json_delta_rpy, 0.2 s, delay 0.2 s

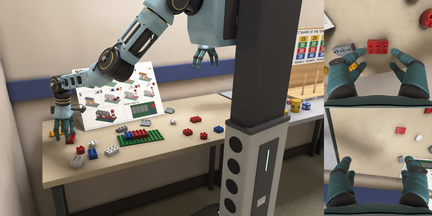R 367 -186 257, 0 0 -100, 0 100 0, 112, tips 19 -66 131, 19 66 131, -19 66 131, -19 -66 131. L 436 534 40, 4 8 -100, -89 46 0, 59, tips 18 37 131, 19 -38 131, -19 -36 131, -19 37 131. Base. Camera -605 715 510, 79 -51 -35, -55 -84 -2

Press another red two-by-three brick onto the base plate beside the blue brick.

{"left": {"position": {"x": 0.4, "y": 0.2, "z": -3.9}}}
